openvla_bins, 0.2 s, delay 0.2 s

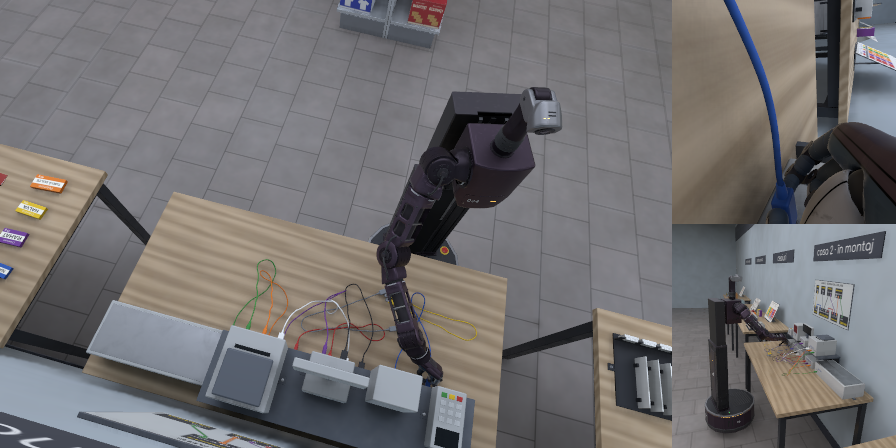R 301 527 1311, -16 92 37, 98 18 -3, 4, tips 15 28 91, 16 51 92, 5 38 53, -9 36 47, -18 35 43. Base. Camera 2210, 6 -43 -90

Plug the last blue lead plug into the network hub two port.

128 130 127 128 128 128 0 129 128 129 128 128 128 128 128 128 128 128 128 128 128 128 128 128 128
